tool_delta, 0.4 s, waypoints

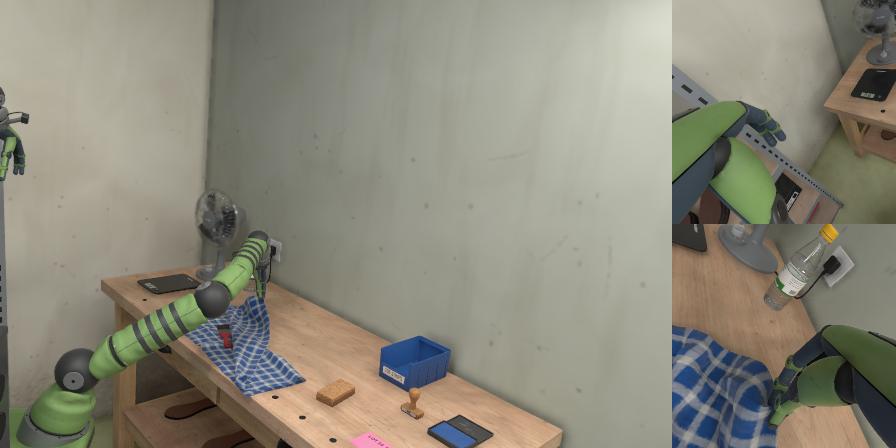R -207 726 1970, 12 99 -3, -1 3 100, 0, tips 14 28 147, 22 44 143, 5 42 143. L -936 308 1658, 0 100 0, 19 0 -98, 118, tips 15 27 141, 23 -110 144, 6 -110 144. Camera 816, 2 21 98, 100 -10 0

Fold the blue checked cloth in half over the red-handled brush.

R576478444487466480500t502519499i497489495m500495497 L500500500500500500500
